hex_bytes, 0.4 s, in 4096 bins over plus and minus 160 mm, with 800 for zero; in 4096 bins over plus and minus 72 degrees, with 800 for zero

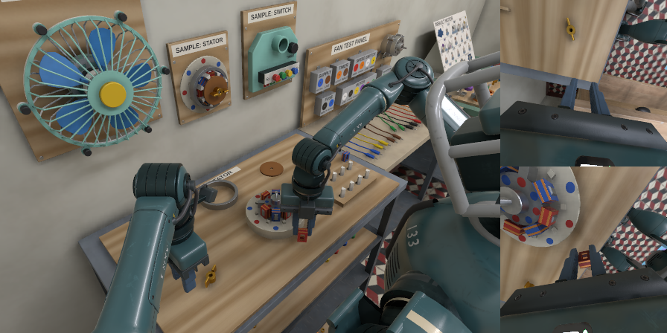R 116 569 524, 0 100 0, 99 0 -10, 21. L -122 484 336, 0 100 0, 68 0 -74, 24. Base. Camera 642, -1 59 81, 100 1 0

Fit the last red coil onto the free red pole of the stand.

B33797613803810A0CFF8800800800800800800C7B800800800
